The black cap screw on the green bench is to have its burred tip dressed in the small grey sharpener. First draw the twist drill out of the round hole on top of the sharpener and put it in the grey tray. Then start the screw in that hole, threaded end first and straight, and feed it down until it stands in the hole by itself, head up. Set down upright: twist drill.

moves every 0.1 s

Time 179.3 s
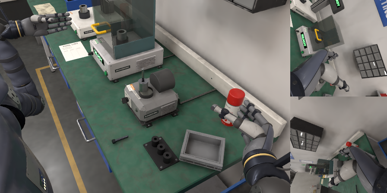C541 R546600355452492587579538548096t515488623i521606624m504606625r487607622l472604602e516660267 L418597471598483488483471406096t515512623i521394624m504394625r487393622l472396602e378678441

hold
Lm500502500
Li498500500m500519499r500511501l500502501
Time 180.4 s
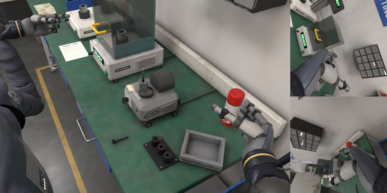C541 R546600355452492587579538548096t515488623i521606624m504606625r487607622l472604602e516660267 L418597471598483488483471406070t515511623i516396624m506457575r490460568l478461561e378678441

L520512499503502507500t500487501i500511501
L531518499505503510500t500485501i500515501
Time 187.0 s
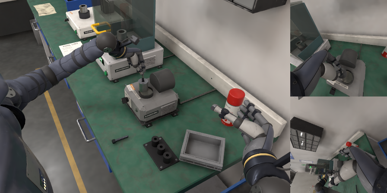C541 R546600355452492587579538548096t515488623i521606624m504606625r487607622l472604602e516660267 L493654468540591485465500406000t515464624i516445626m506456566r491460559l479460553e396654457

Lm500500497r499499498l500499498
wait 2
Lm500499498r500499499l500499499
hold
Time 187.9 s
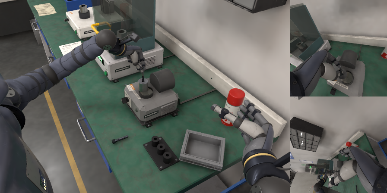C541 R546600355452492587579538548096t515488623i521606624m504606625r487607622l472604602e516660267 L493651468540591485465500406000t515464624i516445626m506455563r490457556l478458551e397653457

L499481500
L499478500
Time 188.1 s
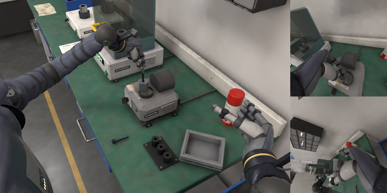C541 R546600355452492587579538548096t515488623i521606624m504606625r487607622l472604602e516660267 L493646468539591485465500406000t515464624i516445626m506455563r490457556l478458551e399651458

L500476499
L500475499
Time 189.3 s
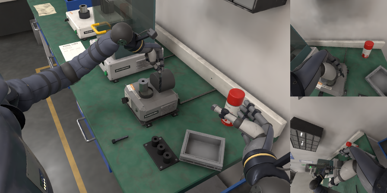C541 R546600355452492587579538548096t515488623i521606624m504606625r487607622l472604602e516660267 L512640448537591479449500414000t515464624i516445626m506455563r490457556l478458551e420647454

L529516469499508500500
L529516469500507500500
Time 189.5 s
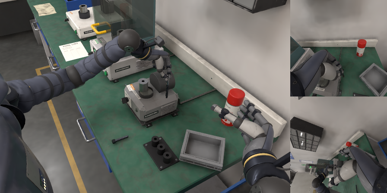C541 R546600355452492587579538548096t515488623i521606624m504606625r487607622l472604602e516660267 L519644441535591476444499417000t515464624i516445626m506455563r490457556l478458551e425649451

L529516469500507500500
L528516469500508500500
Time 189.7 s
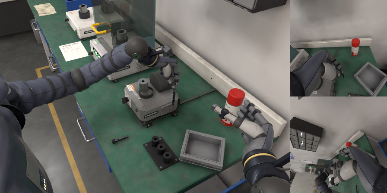C541 R546600355452492587579538548096t515488623i521606624m504606625r487607622l472604602e516660267 L525647434533591474440499420000t515464624i516445626m506455563r490457556l478458551e430651447

L528515469500508499500
L529515469500508499500
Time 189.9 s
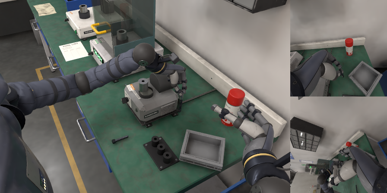C541 R546600355452492587579538548096t515488623i521606624m504606625r487607622l472604602e516660267 L530650429532591473436500423000t515464624i516445626m506455563r490457556l478458551e435652444

L529516469500508500500e519502484
L529515469500507500500
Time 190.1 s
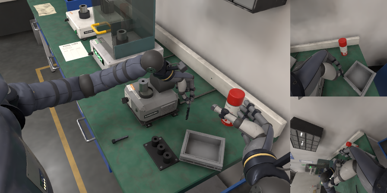C541 R546600355452492587579538548096t515488623i521606624m504606625r487607622l472604602e516660267 L537653422530591471431499427000t515464624i516445626m506455563r490457556l478458551e439652440

L528515469500507499500
L528515469500508499500
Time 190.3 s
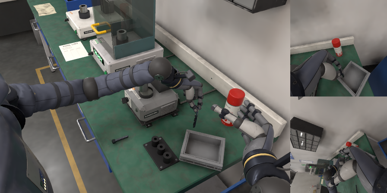C541 R546600355452492587579538548096t515488623i521606624m504606625r487607622l472604602e516660267 L545658413528591469426500432000t515464624i516445626m506455563r490457556l478458551e444653436

L528516470500507500500
L524519475500506499500
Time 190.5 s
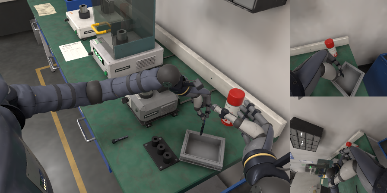C541 R546600355452492587579538548096t515488623i521606624m504606625r487607622l472604602e516660267 L551661407526591467423499437000t515464624i516445626m506455563r490457556l478458551e448653431

L518523481500505499500
L509525490
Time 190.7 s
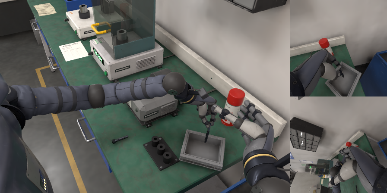C541 R546600355452492587579538548096t515488623i521606624m504606625r487607622l472604602e516660267 L554667403525591466421500439000t515464624i516445626m506455563r490457556l478458551e450654427

L502521497
L499513501
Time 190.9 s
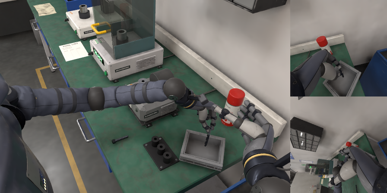C541 R546600355452492587579538548096t515488623i521606624m504606625r487607622l472604602e516660267 L555671403525591466421500439000t515464624i516445626m506455563r490457556l478458551e450657426

L499504501
hold
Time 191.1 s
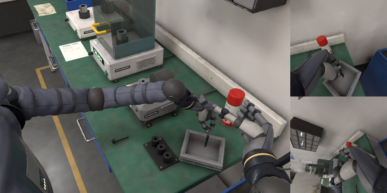C541 R546600355452492587579538548096t515488623i521606624m504606625r487607622l472604602e516660267 L554672403526591466421500439000t515464624i516445626m506455563r490457556l478458551e450657426

hold
L500501500
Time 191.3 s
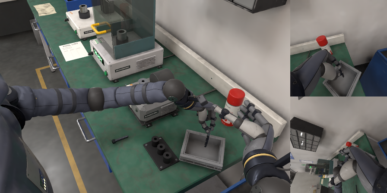C541 R546600355452492587579538548096t515488623i521606624m504606625r487607622l472604602e516660267 L554672403526591466421500439000t515464624i516445626m506455563r490457556l478458551e450658426

L500503500
L499505500
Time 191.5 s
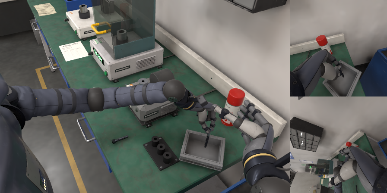C541 R546600355452492587579538548096t515488623i521606624m504606625r487607622l472604602e516660267 L555673403526591466421500439000t515464624i516445626m506455563r490457556l478458551e449658426

L499505500
L500505500
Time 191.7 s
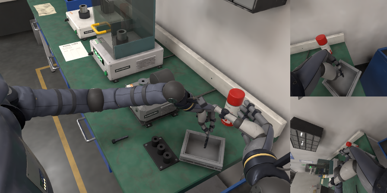C541 R546600355452492587579538548096t515488623i521606624m504606625r487607622l472604602e516660267 L554674403526591466421500439000t515464624i516445626m506455563r490457556l478458551e449659426

L500505500
L500505500
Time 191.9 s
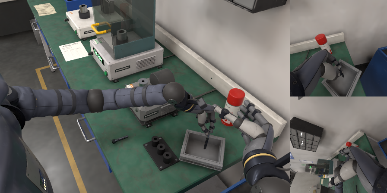C541 R546600355452492587579538548096t515488623i521606624m504606625r487607622l472604602e516660267 L554675403526591466421500439000t515464624i516445626m506455563r490457556l478458551e449659426

L499505500e498500502
L499505500
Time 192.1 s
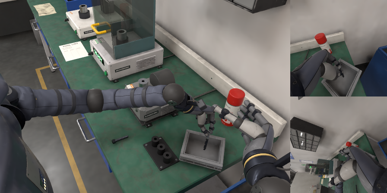C541 R546600355452492587579538548096t515488623i521606624m504606625r487607622l472604602e516660267 L554677403526591466421500439000t515464624i516445626m506455563r490457556l478458551e448659426

L500504500
L500505500
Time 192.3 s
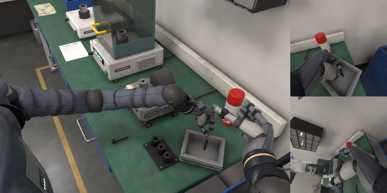C541 R546600355452492587579538548096t515488623i521606624m504606625r487607622l472604602e516660267 L554678403526591466421500439000t515464624i516445626m506455563r490457556l478458551e448659426

L500506499
L500506499501500500500
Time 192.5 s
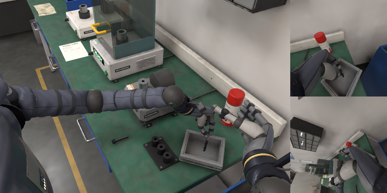C541 R546600355452492587579538548096t515488623i521606624m504606625r487607622l472604602e516660267 L554679403526591467421500439000t515464624i516445626m506455563r490457556l478458551e448660426

L499505500
L499504500
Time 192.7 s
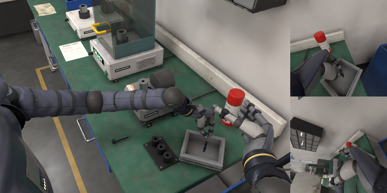C541 R546600355452492587579538548096t515488623i521606624m504606625r487607622l472604602e516660267 L554680403526591467421500439000t515464624i516445626m506455563r490457556l478458551e448661426

L500504500
L500504500
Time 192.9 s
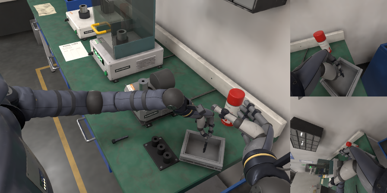C541 R546600355452492587579538548096t515488623i521606624m504606625r487607622l472604602e516660267 L554681403526591467421500439000t515464624i516445626m506455563r490457556l478458551e447661426

L500504500
L500503500
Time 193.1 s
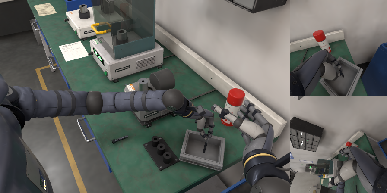C541 R546600355452492587579538548096t515488623i521606624m504606625r487607622l472604602e516660267 L554682403526591467421500439000t515464624i516445626m506455563r490457556l478458551e447662426

L499503500
L499503500
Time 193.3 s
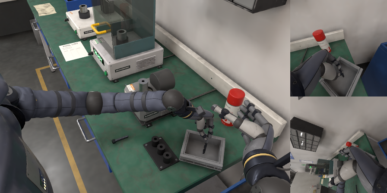C541 R546600355452492587579538548096t515488623i521606624m504606625r487607622l472604602e516660267 L554683403526591467421500439000t515464624i516445626m506455563r490457556l478458551e447662426

L500503500
L500503500
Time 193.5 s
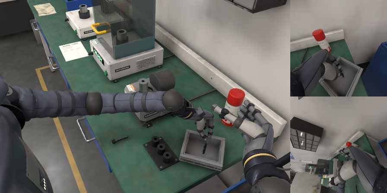C541 R546600355452492587579538548096t515488623i521606624m504606625r487607622l472604602e516660267 L554683403526591467421500439000t515464624i516445626m506455563r490457556l478458551e447662425

L500503500
hold
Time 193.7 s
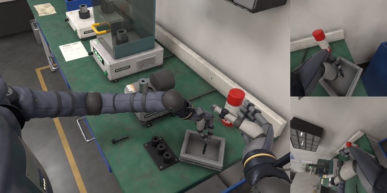C541 R546600355452492587579538548096t515488623i521606624m504606625r487607622l472604602e516660267 L554683403526591467421501439000t515464624i516445626m506455563r490457556l478458551e447662425

L500503500500500500500
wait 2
L500500500
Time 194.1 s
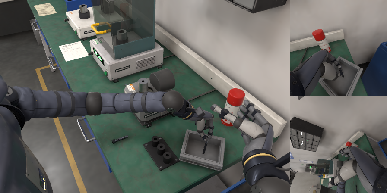C541 R546600355452492587579538548096t515488623i521606624m504606625r487607622l472604602e516660267 L554683403526591467421501439000t515465624i516445626m506455563r490457556l478458551e447662425

hold
hold
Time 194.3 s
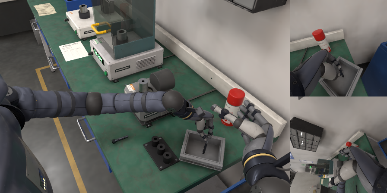C541 R546600355452492587579538548096t515488623i521606624m504606625r487607622l472604602e516660267 L554683403526591467421501439000t515465624i516445626m506455563r490457556l478458551e447662425

hold
L500500500
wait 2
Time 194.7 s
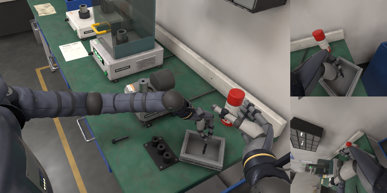C541 R546600355452492587579538548096t515488623i521606624m504606625r487607622l472604602e516660267 L554683403526591467421501439000t515465624i516445626m506455563r490457556l478458551e447662425

hold
Li502511496
Lt501495498i501505498
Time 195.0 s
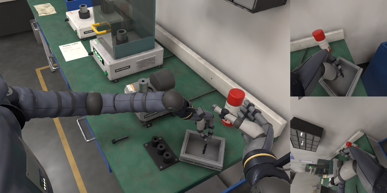C541 R546600355452492587579538548096t515488623i521606624m504606625r487607622l472604602e516660267 L555683403526591467421501439000t515465624i516445626m506455563r490457556l478458551e447662425

Lt500501500i499500500
Lt500502500i499499500
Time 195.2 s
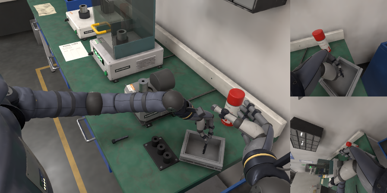C541 R546600355452492587579538548096t515488623i521606624m504606625r487607622l472604602e516660267 L555683403526591467421501439000t515465624i516445626m506455563r490457556l478458551e447662425

Lt500503500i500497500
Lt500503500i500496500
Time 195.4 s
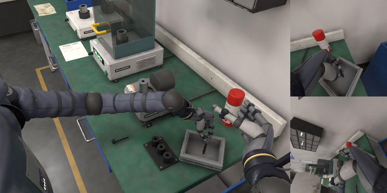C541 R546600355452492587579538548096t515488623i521606624m504606625r487607622l472604602e516660267 L555683403526591467421501439003t515467624i516444626m506455563r490457556l478458551e447662425

Lt500508500i499489500m500501503r500502502l500501502
Lt500506500m500501504r500501504l500501503
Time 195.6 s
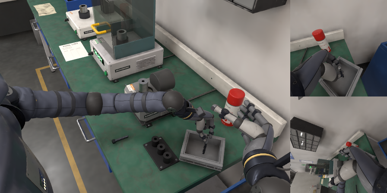C541 R546600355452492587579538548096t515488623i521606624m504606625r487607622l472604602e516660267 L555683403526591467421501439007t515470624i516440626m506456563r490457556l478458551e447662425

Lt500503500m500503506r500502507l501502505
Li500498499m500500507l500501503
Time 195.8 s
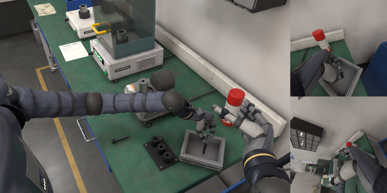C541 R546600355452492587579538548096t515488623i521606624m504606625r487607622l472604602e516660267 L555683403526591467421501439013t515473624i515434626m506456566r490458559l478459553e447662425

Lm500500505r500500504l501502504
Lr500500502
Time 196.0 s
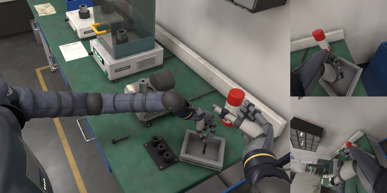C541 R546600355452492587579538548096t515488623i521606624m504606625r487607622l472604602e516660267 L555683403526591467421501439013t515473624i515433625m506457571r490459563l478460556e447662425

Lm500500502r500500502l501501503
Lm500500502
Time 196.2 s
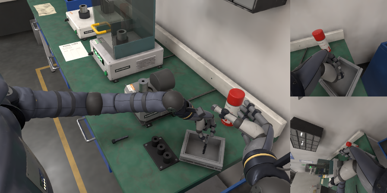C541 R546600355452492587579538548096t515488623i521606624m504606625r487607622l472604602e516660267 L555683403526591467421501439013t515473624i516433625m506457572r490459564l479461558e447662425

Lm500500502r500500502
Lm500499502r500501501
hold
Lt500502500i500499500
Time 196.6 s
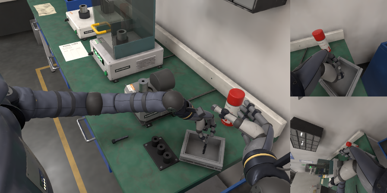C541 R546600355452492587579538548096t515488623i521606624m504606625r487607622l472604602e516660267 L555683403526591467421501439013t515473624i516433625m507457574r490460566l479461559e447662425

L498495502t500505500i500496500
L496488504
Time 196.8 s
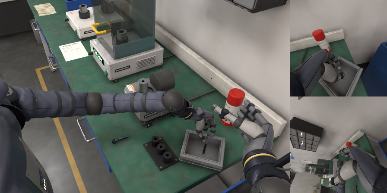C541 R546600355452492587579538548096t515488623i521606624m504606625r487607622l472604602e516660267 L554683403526591467421501439016t515475624i516432625m507456574r490460566l479461559e447662426

L495481506
L495477506
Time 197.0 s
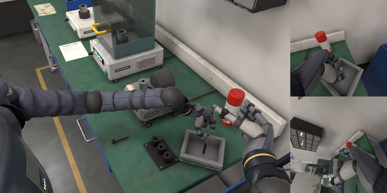C541 R546600355452492587579538548096t515488623i521606624m504606625r487607622l472604602e516660267 L553679404526591467421501439020t515478624i516429625m507456574r490460566l479461559e447661427

L489482506501505500500
L479494505502511499500
